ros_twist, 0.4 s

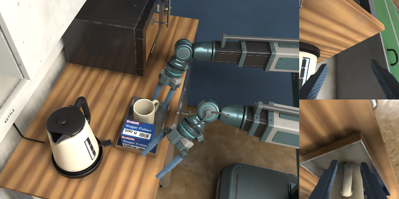R 649 11 56, 26 37 -89, -84 54 -2, 42. L 604 304 126, 57 57 -60, -71 71 0, 80. Camera 508 732 976, 15 -61 -77, -97 -24 0

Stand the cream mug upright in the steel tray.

right_twist: {linear: {x: -0.029, y: -0.045, z: 0.017}, angular: {x: 0.11, y: -0.06, z: 0.00}}
right_gripper: {position: 0.080}
left_twist: {linear: {x: 0.000, y: 0.000, z: 0.000}, angular: {x: 0.00, y: 0.00, z: 0.00}}
left_gripper: {position: 0.080}
